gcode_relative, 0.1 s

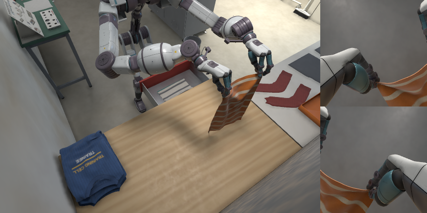R 972 -26 1267, 63 9 -77, 77 11 63, 0, tips 21 43 151, 35 54 152, 6 55 152. L 967 198 1269, 63 -6 -77, -77 7 -63, 0, tips 19 -52 152, 33 -60 154, 5 -60 153. Base. Camera 1301 -560 1971, -49 28 -83, 50 87 0

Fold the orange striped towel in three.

T1 G91 G1 X0.5 Y-0.1 Z-1.9
T2 G91 G1 X0.4 Y-0.3 Z-2.0
